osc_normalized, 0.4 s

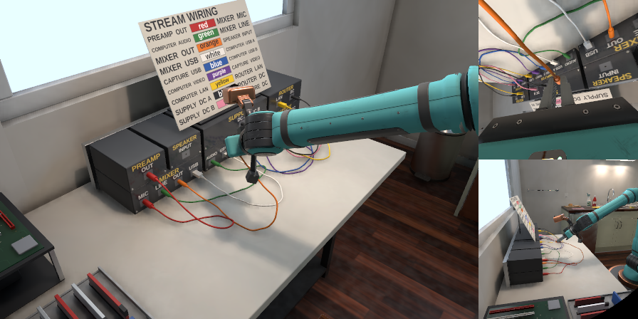R 774 28 139, 67 -37 -64, 48 88 -1, 10. Camera 201 656 677, 56 -62 -56, -74 -67 0

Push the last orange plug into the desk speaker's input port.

[0.266, 0.312, -0.032, -0.004, 0.000, 0.449, 0.99]
